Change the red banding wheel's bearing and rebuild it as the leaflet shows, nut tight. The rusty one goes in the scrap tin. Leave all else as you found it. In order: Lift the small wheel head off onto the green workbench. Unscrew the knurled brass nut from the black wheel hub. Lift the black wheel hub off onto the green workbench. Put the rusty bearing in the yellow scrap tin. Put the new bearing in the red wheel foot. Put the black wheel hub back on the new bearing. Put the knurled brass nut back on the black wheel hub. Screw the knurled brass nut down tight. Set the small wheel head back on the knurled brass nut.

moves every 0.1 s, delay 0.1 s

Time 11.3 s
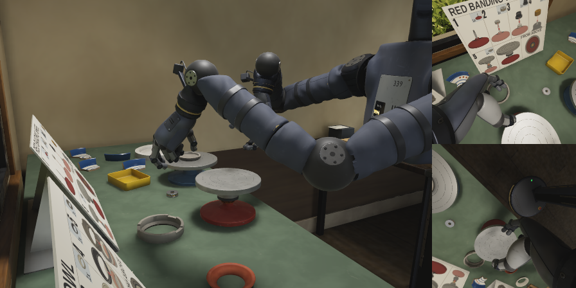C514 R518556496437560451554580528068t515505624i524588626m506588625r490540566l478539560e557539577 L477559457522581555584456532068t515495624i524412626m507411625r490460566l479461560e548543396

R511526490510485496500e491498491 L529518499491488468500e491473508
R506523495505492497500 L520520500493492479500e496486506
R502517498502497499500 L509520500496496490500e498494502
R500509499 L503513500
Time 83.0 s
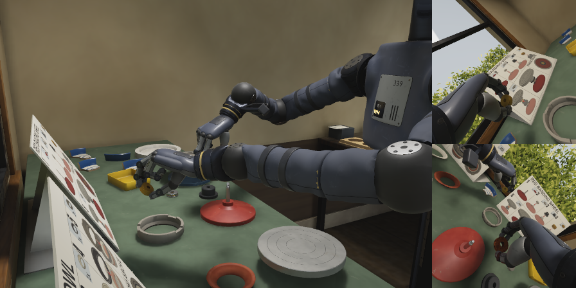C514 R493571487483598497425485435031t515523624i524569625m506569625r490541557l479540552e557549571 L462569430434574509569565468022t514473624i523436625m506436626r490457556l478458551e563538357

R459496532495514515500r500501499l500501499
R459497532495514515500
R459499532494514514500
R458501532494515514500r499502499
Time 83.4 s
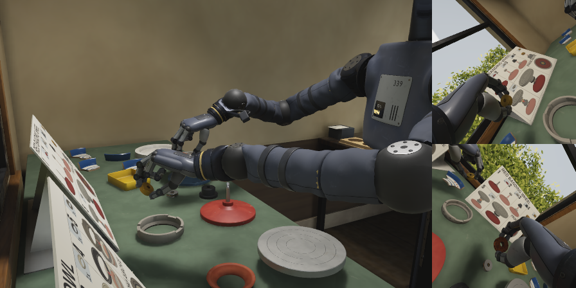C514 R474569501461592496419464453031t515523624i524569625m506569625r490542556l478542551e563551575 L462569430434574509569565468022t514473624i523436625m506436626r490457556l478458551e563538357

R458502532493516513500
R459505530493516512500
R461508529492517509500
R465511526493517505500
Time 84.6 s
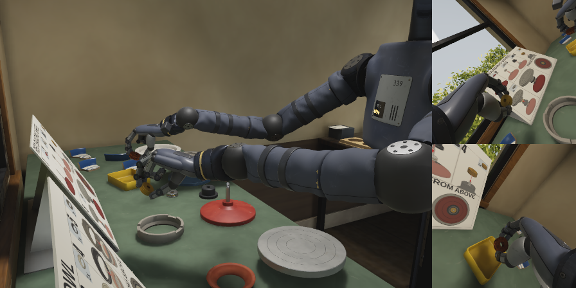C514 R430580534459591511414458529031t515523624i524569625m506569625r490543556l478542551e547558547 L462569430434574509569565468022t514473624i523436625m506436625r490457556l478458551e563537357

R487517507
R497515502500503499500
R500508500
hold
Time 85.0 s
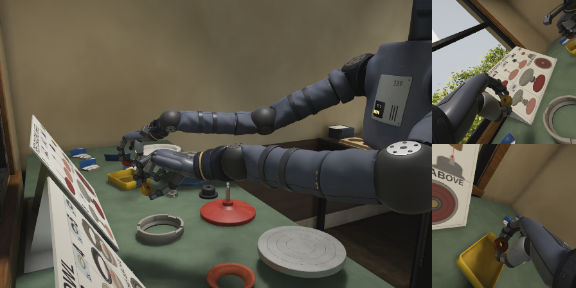C514 R423587538468594513415466541031t515523624i524569625m506569625r490543556l478542551e539552537 L461569430434574509569565468022t514473624i523436625m506436625r490457556l478458551e563538358

hold
hold
hold
R501509499
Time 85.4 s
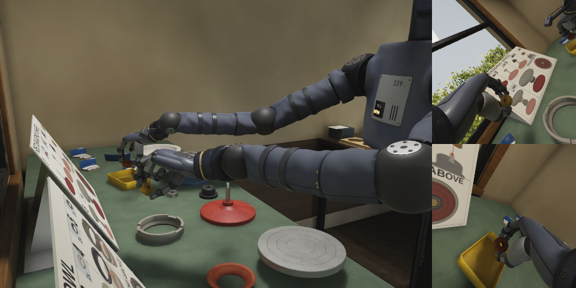C514 R423587538468594513416466541031t515523624i524569625m506569625r490543556l478542551e539551537 L462569430434574509569565468022t514473624i523436625m506436625r490457556l478458551e563537357

R501520498
R500526498
R500524498500499500500
R500518499
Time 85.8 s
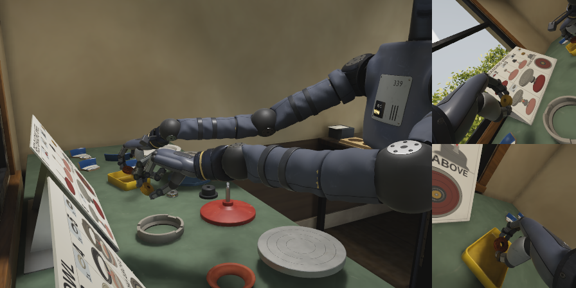C514 R423595538468594513416466541031t515523624i524569625m506569625r490543556l478542551e539553535 L462569430434574509569565468022t514473624i523436625m506436625r490457556l478458551e563537357

R501512500
R500505500
hold
hold
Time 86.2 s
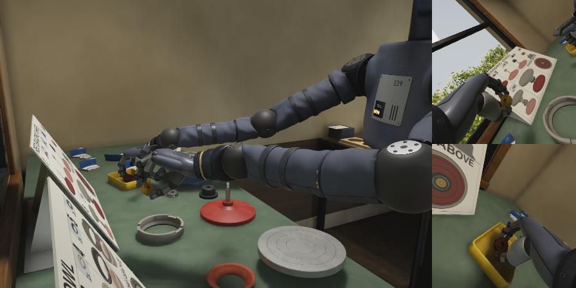C514 R423600537468594513415466541031t515523624i524569625m506569625r490543556l478542551e539553533 L462569430434574509569565468022t514473624i523436625m506436625r490457556l478458551e563537357

Rt501512497i499494498m500493498
R500500500500501500500t500504499i500498499m500498499 Lt503482495i499510497
R500498500t500499500i500501500m500501500
R501494500500500500500t500498500i500502500m500502500
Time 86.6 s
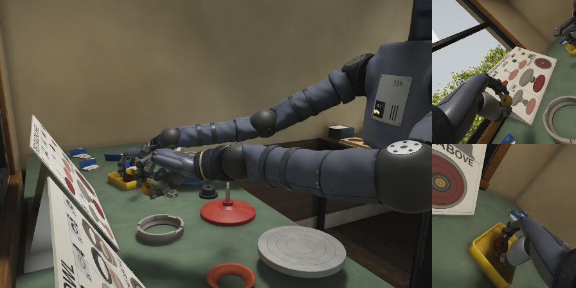C514 R423600537469594513416466541032t515522624i524569625m506569625r490543556l478542551e539553532 L462569430434574509569565468022t514473624i524436625m506436625r490457556l478458551e563537357

R501484500t500497500i500503500m500503500
R501473500500499500500t500496500i500504500m500504500
R504465496499497500500t500494500i500508500m500508500r500498504l500498504
R509464492499493500500m500507500r500499503l500499503
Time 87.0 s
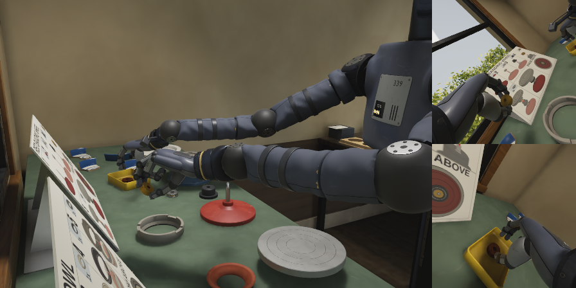C514 R424592537468594513415466540040t515519624i524573625m506573625r490543556l478542551e539553535 L462569430434574509569565468022t515473624i524436625m506436625r490457556l478458551e563537357

R516476486499488498500r500498507l501498506e511507524
R522490481500485495500r500499504l501500503
R527499479501483493500r500500504l500500503
R528501478502483492500r500500502l500500502 Lm500505499
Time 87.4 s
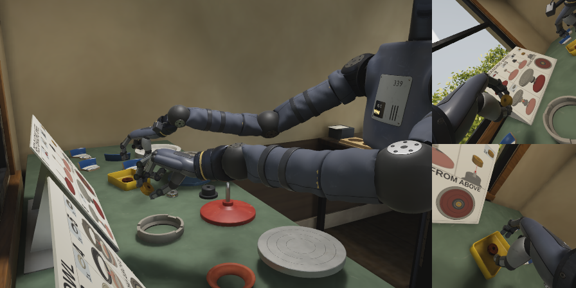C514 R431583530470595507408470524049t515515624i524579625m506579625r490541562l478540556e544556544 L462569430434574509569565468022t515473624i524436625m506436625r490457556l478458551e563538357

R530502477502484491500r500500502
R533503476501484489500r500500502
R537505476500485488500r500500502l501500501
R539507476500486488500
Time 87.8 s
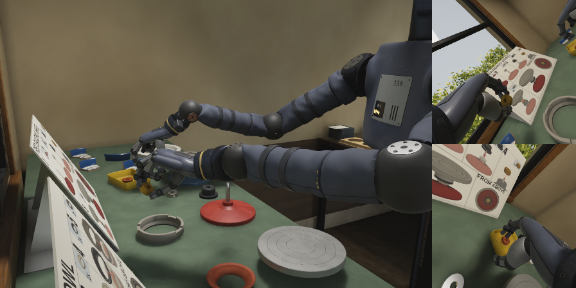C514 R445584520483598504402482501050t515515624i524579625m506579625r490541565l478540558e549559550 L462569430434574509569565468022t515473624i524436625m506436626r490457556l478458551e563538357

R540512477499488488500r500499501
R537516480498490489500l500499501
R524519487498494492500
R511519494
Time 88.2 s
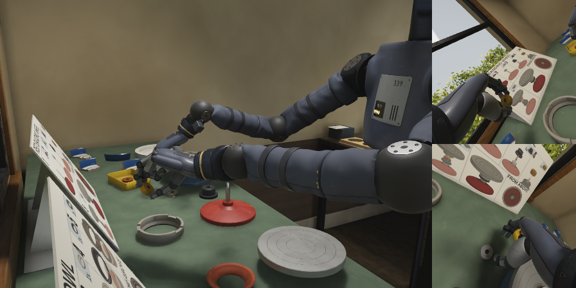C514 R462590511497600501401497485050t515515624i524579625m506579625r490540566l479539559e554562554 L462569430434574509569565468022t515473624i524436625m506436626r490457556l478458551e563538357

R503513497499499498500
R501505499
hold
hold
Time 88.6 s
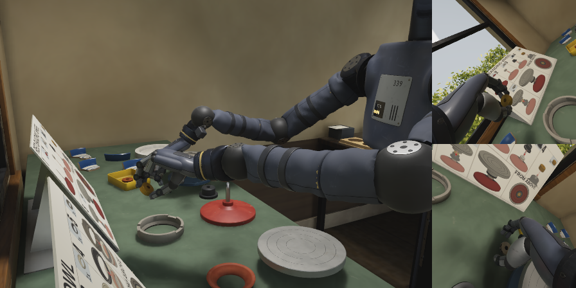C514 R463594510500600500401500483050t515515624i524579625m506579625r490540566l478539560e555564554 L462569430434574509569565468022t515473624i524436625m506436626r490457556l478458551e563537357

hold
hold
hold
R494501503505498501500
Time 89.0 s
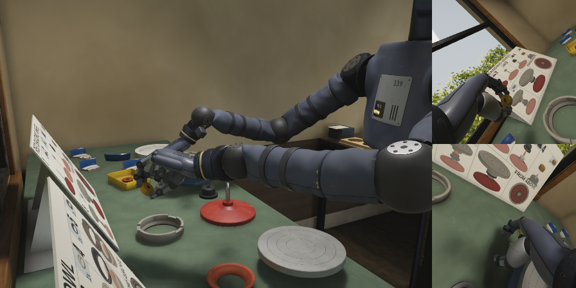C514 R463594510500600500401500483050t515515624i524579625m506579625r490540566l478539560e555564554 L462569430434574509569565468022t515473624i524436625m506436626r490457556l478458551e563537357

R487503507510495503500
R484503508512493504500
R483503509513492504500
R483503510513492504500
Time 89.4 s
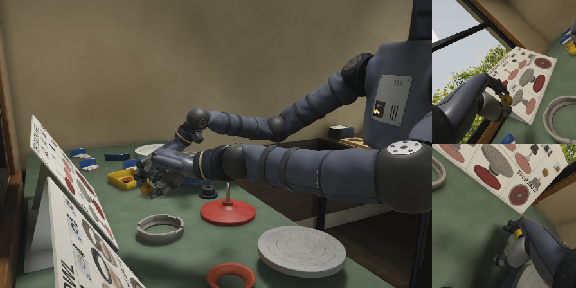C514 R458595514495599514403499476050t515515624i524579625m506579625r490540566l478539560e552562553 L462569430434574509569565468022t515473624i524436625m506436626r490457556l478458551e563537357

R484504509513493504500
R484504509513493505500
R484504509513493504500
R485503508512494504500
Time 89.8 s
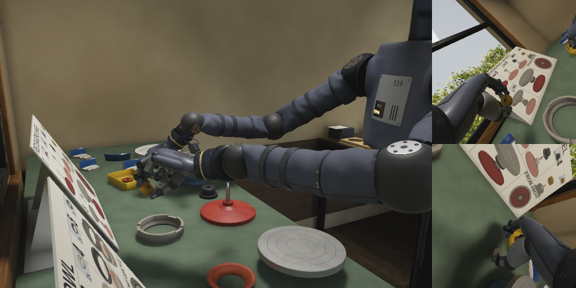C514 R450597519487594532406499465050t515515624i524579625m506579625r490540566l478539560e549559551 L462569430434574509569565468022t515473624i524436625m506436626r490457556l478458551e563537357

R488502507509495503500
R494501504505497502500
hold
hold
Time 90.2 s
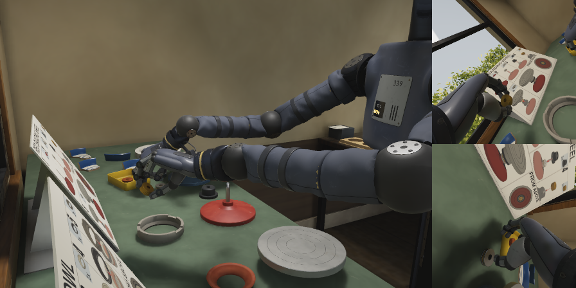C514 R446597521482589541409500459050t515515624i524579625m506579625r490540566l478539560e547557549 L462569430434574509569565468022t515473624i524436625m506436626r490457556l478458551e563537357

hold
R500506502
R500512502500499500500
R500513501
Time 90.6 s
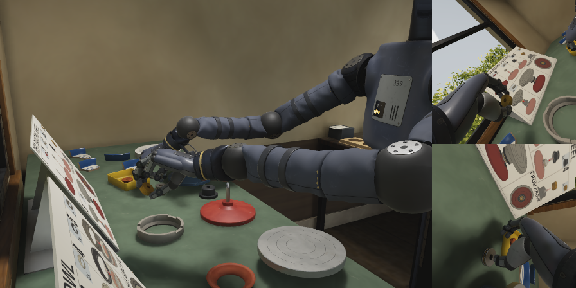C514 R446599522482589541409500459050t515515624i524579625m506579625r490540566l478539560e547557549 L462569430434574509569565468022t515473624i524436625m506436626r490457556l478458551e563537357

R500509499
R500505494
R500503488
R499502484t503499501
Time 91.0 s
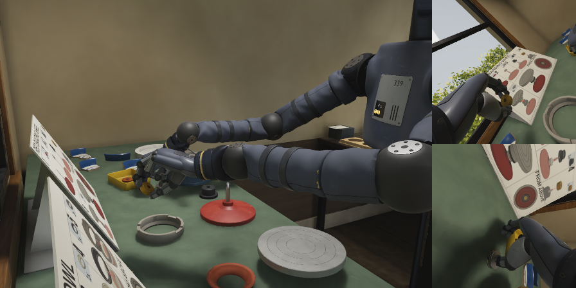C514 R446602520481589541409500458050t512514624i524579625m506579625r490540566l478539560e547559548 L462569430434574509569565468022t515473624i524436625m506436626r490457556l478458551e563537357

R499502483
R499502482t505500501
R499502483
R500502484t506502500e496499492
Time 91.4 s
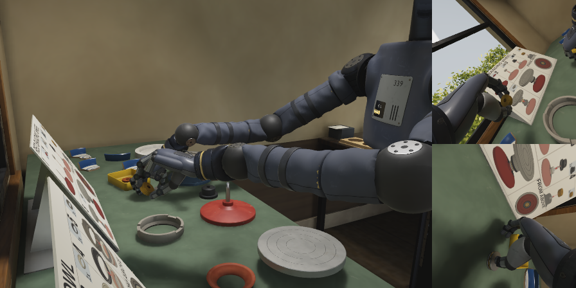C514 R445602513481589541409500458052t512512625i524579625m506579625r490540566l478539560e546559543 L462569430434574509569565468022t515473624i524436625m506436626r490457556l478458551e563538358

R500501486t506503500
R501495492497502500500t507503500
R502489499494505499500
R504489504491507498500
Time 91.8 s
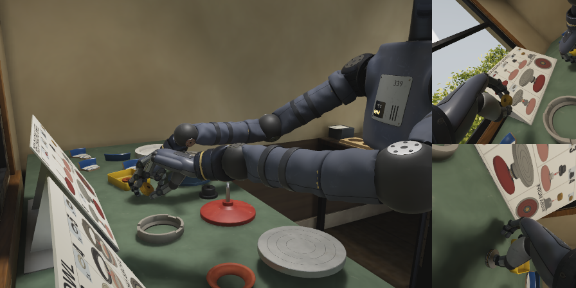C514 R445601508482590539408500460050t517515625i524579625m506579625r490540566l478539560e544558541 L462569430434574509569565468022t515473624i524436625m506436626r490457556l478458551e563538358

R506493505488509497500t498500500
R507497506486510496500t496499500
R506497506486511496500
R507498506486511497500
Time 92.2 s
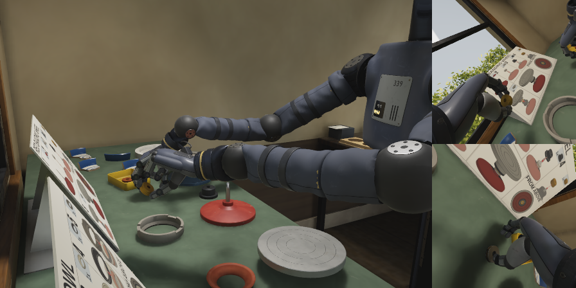C514 R448598510491597524404498473049t516515625i524579625m506579625r490540566l478539560e545559543 L462569430434574509569565468022t515473624i524436625m506436626r490457556l478458551e563538357

R507498506486510497500
R507498507487510496500
R506497506488509496500
R504498503492506498500
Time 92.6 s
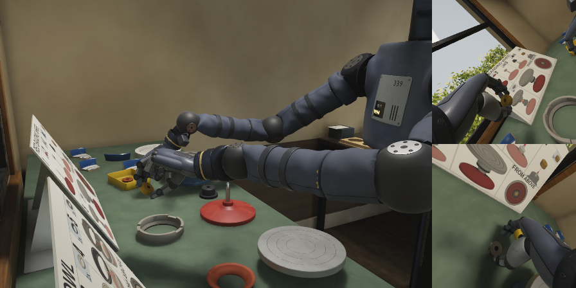C514 R451598512499600505401499489050t515514625i524579625m506579625r490540566l478539560e548561546 L462569430434574509569565468022t515473624i524436625m506436626r490457556l478458551e563538357

hold
Lt502483495i498511496m500506497
hold
R500501500
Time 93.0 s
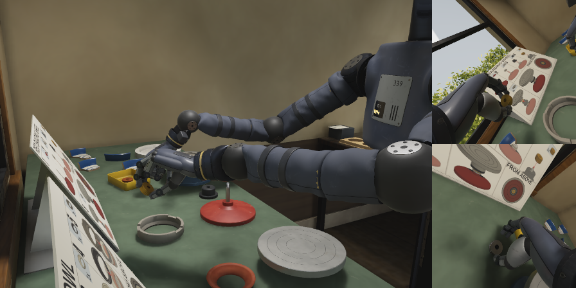C514 R452597512500600500400500492050t515514625i524579625m506579625r490540566l478539560e549561547 L462569430434574509569565468022t515473624i524436625m506436626r490457556l478458551e563538357

R502509500
R504516500
R503517500
R501512500
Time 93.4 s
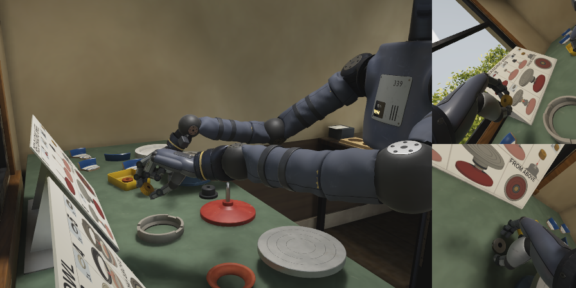C514 R453602512500600500400500492050t515514625i524579625m506579625r490540566l478539560e550563547 L462569430434574509569565468022t515473624i524436625m506437625r490457556l478458551e563538357

R500507500
hold
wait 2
R501502500t500505500i500495500m500495500
R501501500
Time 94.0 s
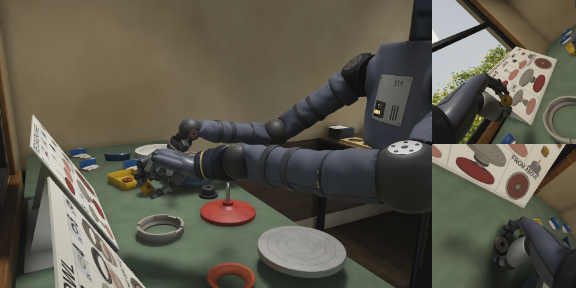C514 R453604512500600500400500492050t515514624i524579625m506579625r490540566l478539560e550564546 L462569430434574509569565468022t515473624i524436625m506437625r490457556l478458551e563538357

hold
Rt500505500i500496500m500495500
Ri500496500m500495500
Rt500505500
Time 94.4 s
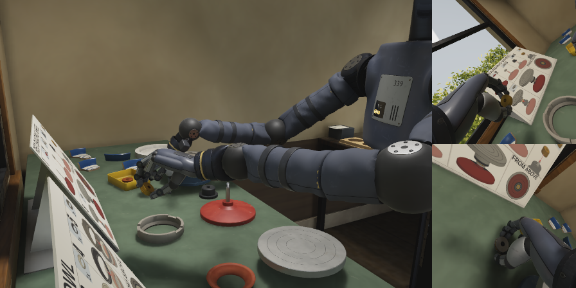C514 R453604512500600500400500492042t515517625i524574625m506573625r490540566l478539560e551564546 L462569430434574509569565468022t515473624i524436625m506437625r490457556l478458551e563538357

Rt500506500i500496501m500495500
Ri500496501m500495500
Rt501506499i500496500m500495500 Lm501505499
R500499501t501502500i500493500m501500500
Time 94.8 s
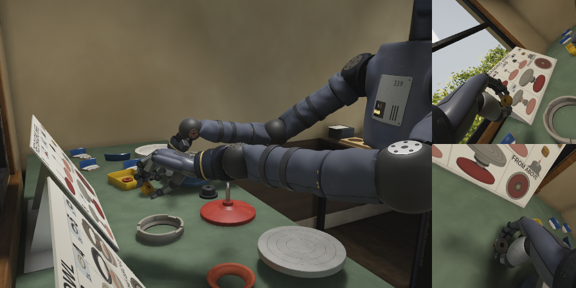C514 R453603512500600500400500492034t514520625i524569626m506568626r490540566l478539560e551564546 L462569430434574509569565468022t515473624i524436625m506437625r490457556l478458551e563538357

R500488501i500493499
R501475499500499501500t500507499i499497499m500497499
R508463494500495504500t501515497i498496498m499493498r500500498l501501498
R518459489500491507500t501517496i498496498r500500497e508497520
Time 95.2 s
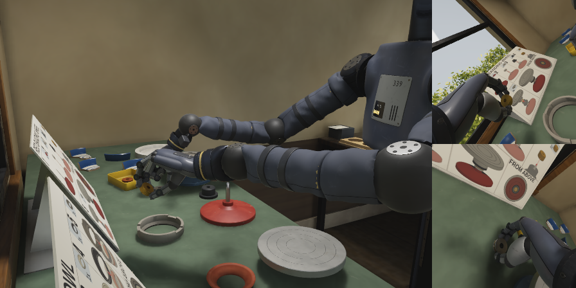C514 R453599512500600500400500492033t515519625i525566626m507568626r490540566l478539560e550562547 L461569430434574509569565468022t515473624i524436625m507436626r490457556l478458551e563538357

R526465484500487510500t501517496i499493498m500493497l501501497
R531474480501483511500t501517496i499491498m500492497r500500497
R534476477501482509500t501518496i499490498m500490497r500500497l500500498
R535473475501481506500l500500498
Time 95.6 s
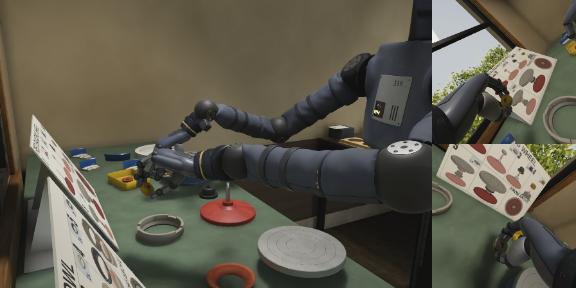C514 R463584506486599500405486474030t515522624i524567625m506567625r490540563l479540557e556563556 L462569430434574509569565468022t515473624i524436625m507436626r490457556l478458551e563538357

R537472473502482502500r500500497l500500498
R539473473503482499500l500501498
R540478472503483496500
R542485472502484494500r500501497l500501498
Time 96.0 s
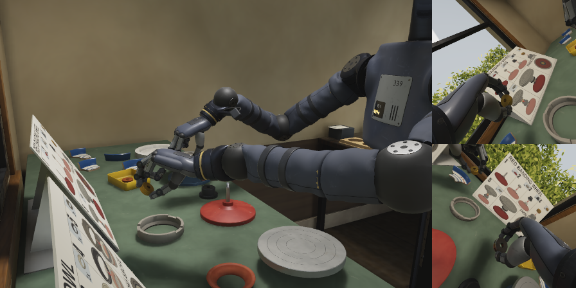C514 R478572495481598498416483449030t515522624i524567626m506567626r490540560l479540554e558562561 L462569430434574509569565468022t515473624i524436625m507436626r490457556l478458551e563538357

R544493471502485492500
R543500471502486490500
R540509474502488490500r500501499l500501498
R534517478502490492500
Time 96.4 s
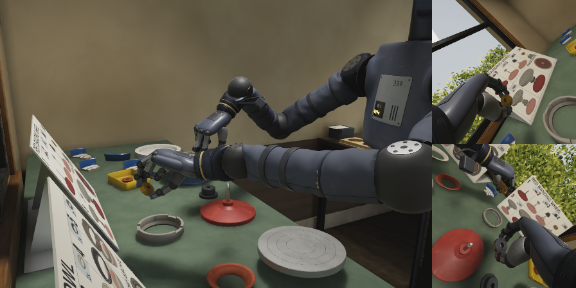C514 R497569483492600499428493431030t515522624i524567626m506567626r490541557l478541552e556561559 L462569430434574509569565468022t515473624i524436625m507436626r490457556l478458551e563538357

R522522486501493495500
R510521494500497497500m500491496r500501499
R503513499
hold
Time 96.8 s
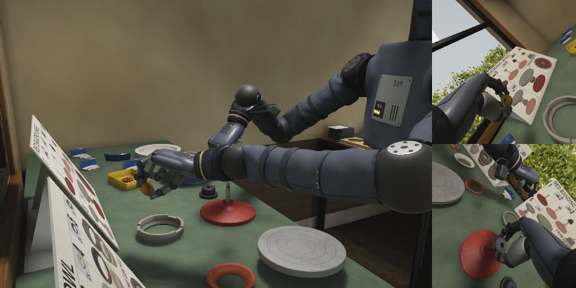C514 R507577476500600500435500424030t515522624i524567626m506567626r490542556l478542551e558564557 L462569430434574509569565468022t515473624i524436625m507436626r490457556l478458551e563538357

hold
hold
R499500499500500501500
R498502499500500502500 Lt503482495m499506497
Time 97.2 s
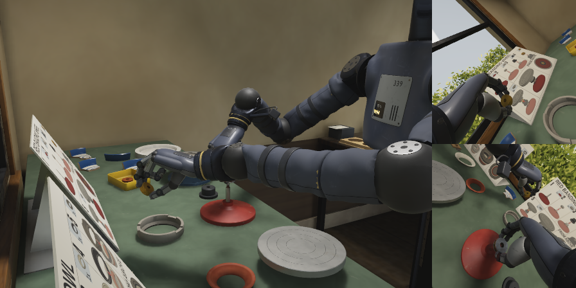C514 R507579476500600500435500424030t515522624i524567626m506567625r490542556l478542551e558565558 L462569430434574509569565468022t515473624i524436625m507436626r490457556l478458551e563538357

R499506499
R500509500
R500511500
R500513500t500518495m500491497
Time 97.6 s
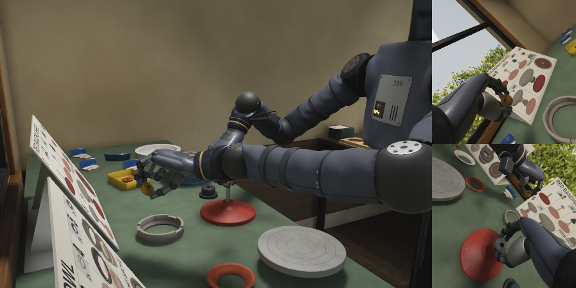C514 R507582476498600500435499424030t515522624i524567626m506567625r490542556l478542551e559566558 L462569430434574509569565468022t515473624i524436625m506437625r490457556l478458551e563538357

R500517500
R500521500
R500521500
R500518501
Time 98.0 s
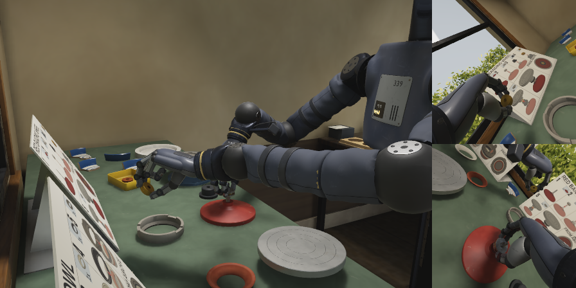C514 R507589476499600500435499424030t514522624i524566626m506567625r490542556l478542551e562568558 L462569430434574509569565468022t515473624i524436625m506437625r490457556l478458551e563538357

R500510501
R500503500
hold
hold
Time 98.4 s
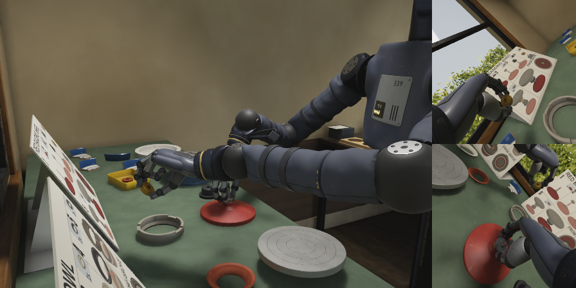C514 R507593476498600500435499424030t514522624i524567626m507567625r490542556l478542551e564569558 L462569430434574509569565468022t515473624i524436625m506437625r490457556l478458551e563538357

Rt501509499i499496499m500495499
Rt500501500i500499500m500499500 Lt501482495m500505498
R500497500t500499500i500502500m500501500
R500494500t500498500i500503500m500503500
R500485500t500497500i500504500m500504500
